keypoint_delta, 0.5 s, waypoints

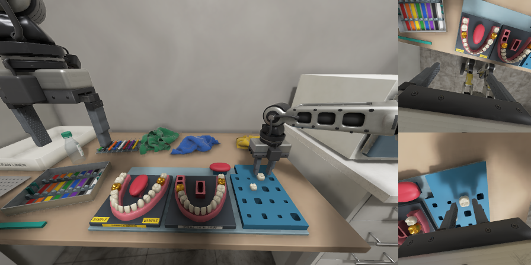R 224 327 365, 0 100 0, 100 0 0, 35. L -241 121 223, 0 100 0, 100 0 -1, 110. Base. Camera 394, 0 43 90, 100 0 0

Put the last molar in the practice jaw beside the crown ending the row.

R499521500496499503505499498
